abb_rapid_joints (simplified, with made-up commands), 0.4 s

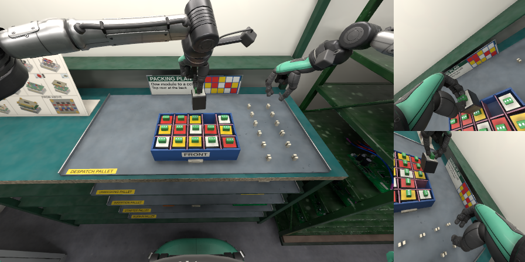R joints 111 66 -105 93 107 -53 -18, 556 -281 161, 0 0 -100, 76 65 0, 25, tips 15 26 125, 24 67 126, 6 66 126, -10 40 66, -21 40 59. L joints 107 20 -94 95 63 -85 84, 546 -12 196, 3 1 -100, -99 -14 -3, 9, tips 15 -35 124, 24 -58 125, 7 -59 125, -10 -42 56, -22 -42 51. Torso joints 270. Base. Head -1 43. Camera 125 -1 462, 66 -1 -75, -1 -100 0
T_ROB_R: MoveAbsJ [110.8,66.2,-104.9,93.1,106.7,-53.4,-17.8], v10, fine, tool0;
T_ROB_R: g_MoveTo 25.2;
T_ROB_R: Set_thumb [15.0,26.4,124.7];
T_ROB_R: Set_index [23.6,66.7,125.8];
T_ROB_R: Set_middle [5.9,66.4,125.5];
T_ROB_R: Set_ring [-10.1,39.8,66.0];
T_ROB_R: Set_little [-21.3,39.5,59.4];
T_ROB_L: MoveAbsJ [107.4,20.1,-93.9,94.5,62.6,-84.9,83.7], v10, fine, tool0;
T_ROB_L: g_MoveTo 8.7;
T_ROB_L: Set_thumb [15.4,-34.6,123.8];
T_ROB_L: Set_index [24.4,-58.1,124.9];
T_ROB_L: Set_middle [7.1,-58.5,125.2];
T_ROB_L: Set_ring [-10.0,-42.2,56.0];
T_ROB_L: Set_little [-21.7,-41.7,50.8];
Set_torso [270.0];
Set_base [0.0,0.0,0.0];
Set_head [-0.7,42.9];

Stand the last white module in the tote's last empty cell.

T_ROB_R: MoveAbsJ [110.9,66.2,-104.8,93.2,106.6,-53.4,-17.7], v10, fine, tool0;
T_ROB_R: Set_thumb [15.2,26.2,124.7];
T_ROB_R: Set_index [23.6,66.8,125.8];
T_ROB_R: Set_middle [5.8,66.5,125.5];
T_ROB_R: Set_ring [-10.2,40.2,66.2];
T_ROB_R: Set_little [-21.0,39.6,59.5];
T_ROB_L: MoveAbsJ [105.4,16.5,-96.3,95.3,60.6,-79.4,83.0], v150, fine, tool0;
T_ROB_L: g_MoveTo 0.0;
T_ROB_L: Set_thumb [17.4,-54.3,116.3];
T_ROB_L: Set_index [22.2,-47.8,121.0];
T_ROB_L: Set_middle [6.0,-48.4,120.6];
T_ROB_L: Set_ring [-10.5,-41.7,56.6];
T_ROB_L: Set_little [-21.2,-41.3,51.1];
